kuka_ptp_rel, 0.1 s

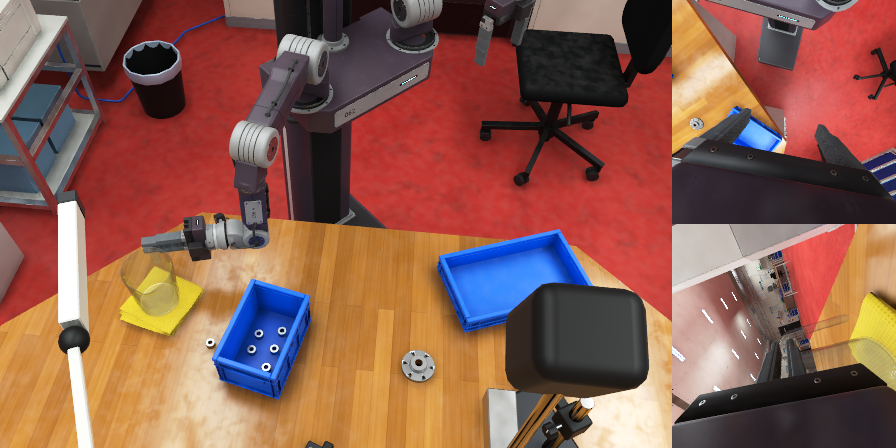R joints 58 87 88 -118 87 91, 111 -707 155, -50 -87 -1, 10 -4 -99, 12. L joints -10 10 75 0 95 10, 384 130 495, 0 0 -100, 0 100 0, 110. Torso joints 797. Camera 1073 -893 1373, -48 38 -79, 62 78 0

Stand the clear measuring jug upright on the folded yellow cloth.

R: PTP_REL {A1 0.03, A2 0.34, A3 -0.35, A4 -0.03, A5 -0.02, A6 -0.03}
R: GRIP(0.0)
L: PTP_REL {A1 -0.06, A2 0.06, A3 -0.08, A4 -0.01, A5 0.03, A6 0.06}
